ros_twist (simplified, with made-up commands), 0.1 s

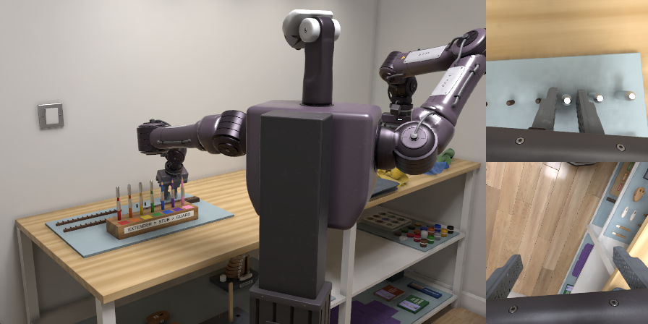R 490 -150 279, 0 0 -100, 0 100 0, 110. L 483 689 29, 26 35 -90, 81 -59 0, 22. Base. Camera -1082 -291 621, 89 38 -24, 39 -92 0

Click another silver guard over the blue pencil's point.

right_twist: {linear: {x: 0.000, y: 0.000, z: 0.000}, angular: {x: 0.00, y: 0.00, z: 0.00}}
right_gripper: {position: 0.110}
left_twist: {linear: {x: 0.000, y: 0.000, z: 0.000}, angular: {x: 0.00, y: 0.00, z: 0.00}}
left_gripper: {position: 0.000}
cmd_vel: {linear: {x: 0.000, y: 0.000}, angular: {z: 0.00}}
